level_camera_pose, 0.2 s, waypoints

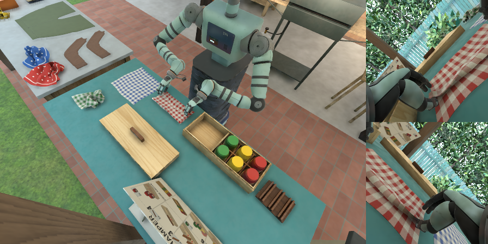R -80 840 783, -26 92 -29, -63 -39 -67, 27, tips 13 20 105, 18 59 106, 4 59 105. L 87 838 629, -27 92 -28, 63 39 67, 27, tips 13 -20 105, 18 -59 106, 3 -59 105. Base. Camera 1646, 6 83 55, 100 -7 0
R480710446474592471437461433027t500500500i500500500m500500500 L522710407473592472563539567027t500500500i500500500m500500500 B500500500

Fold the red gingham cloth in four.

R480709446474592472437462433026 L522709408473592472563539567027m500499500
